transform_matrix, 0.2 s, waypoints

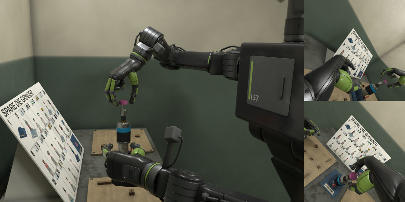R 435 -266 225, -2 -1 -100, 100 7 -2, 38, tips 15 20 124, 24 73 126, 6 73 125, -10 40 65, -22 40 58. L 498 -25 163, -18 -98 0, -98 18 0, 25, tips 15 -19 124, 15 -74 125, 7 -43 74, -10 -40 66, -21 -39 59. Base. Camera 651 616 415, -33 -92 -20, -94 33 2
right matrix: -0.071 0.997 -0.020 0.435 0.997 0.071 -0.007 -0.266 -0.006 -0.021 -1.000 0.225; gripper: 0.038; thumb: 0.015 0.020 0.124; index: 0.024 0.073 0.126; middle: 0.006 0.073 0.125; ring: -0.010 0.040 0.065; little: -0.022 0.040 0.058
left matrix: 0.001 -0.983 -0.184 0.498 0.002 0.184 -0.983 -0.025 1.000 0.001 0.002 0.163; gripper: 0.025; thumb: 0.015 -0.019 0.124; index: 0.015 -0.074 0.125; middle: 0.007 -0.043 0.074; ring: -0.010 -0.040 0.066; little: -0.021 -0.039 0.059
base: 0.000 0.000 0.000

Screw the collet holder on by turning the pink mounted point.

right matrix: -0.486 0.874 -0.015 0.436 0.874 0.486 0.006 -0.267 0.012 -0.010 -1.000 0.225; thumb: 0.015 0.019 0.124; middle: 0.007 0.073 0.125; ring: -0.010 0.040 0.066; little: -0.021 0.040 0.058
left matrix: 0.002 -0.983 -0.184 0.498 0.002 0.184 -0.983 -0.026 1.000 0.002 0.003 0.162; gripper: 0.024; index: 0.015 -0.075 0.126
